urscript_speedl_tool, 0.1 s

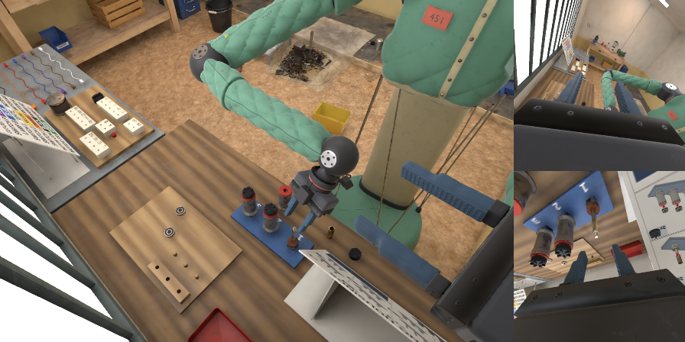R 65 709 387, -42 87 -26, 54 0 -84, 46. L 113 251 153, -65 10 75, 71 -26 65, 60. Base. Camera 888, -4 79 61, 100 5 0

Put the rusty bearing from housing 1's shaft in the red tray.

speedl(in_tool([0.009, -0.003, 0.021, 0.00, 0.00, 0.00]), a=5) # right
rq_move(148) # right
speedl(in_tool([-0.001, -0.002, -0.004, 0.00, 0.00, 0.00]), a=5) # left
rq_move(116) # left
set_base([0.000, 0.000, 0.00])
